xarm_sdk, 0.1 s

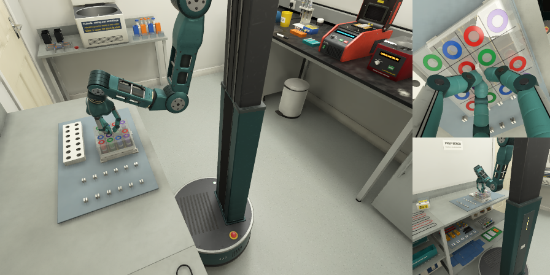R 422 -20 105, -7 -1 -100, -63 78 3, 2, tips 0 -7 151, 12 7 153, -6 4 151. Base. Camera 238 793 705, -19 -73 -65, -97 25 0
arm.set_servo_cartesian([421.8, -19.6, 104.5, 178.0, -3.6, -140.9])
arm.set_gripper_position(11)
arm.move_thumb(0.0, -7.2, 150.7)
arm.move_index(11.6, 6.7, 153.1)
arm.move_middle(-6.1, 3.5, 151.4)
base.move(0.0, 0.0, 0.0)

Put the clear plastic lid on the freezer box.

arm.set_servo_cartesian([421.8, -19.6, 98.5, 178.0, -3.6, -140.9])
arm.set_gripper_position(31)
arm.move_thumb(0.0, 5.6, 143.9)
arm.move_index(-12.0, -7.1, 138.2)
arm.move_middle(12.0, -7.4, 137.9)
